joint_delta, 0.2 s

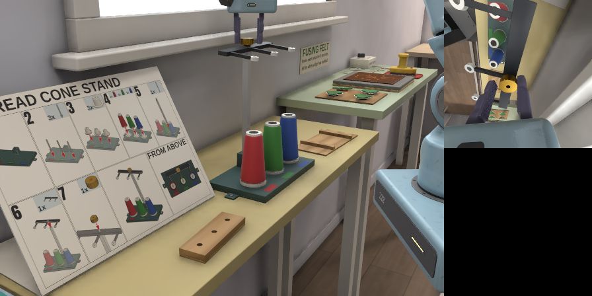R joints 60 21 39 97 -36 79 57, 464 -244 318, 1 0 -100, 99 -13 1, 37. Torso joints 503. Camera 504 806 420, 0 -95 -32, -100 0 -1

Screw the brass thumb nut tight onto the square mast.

R536507559510477502264500
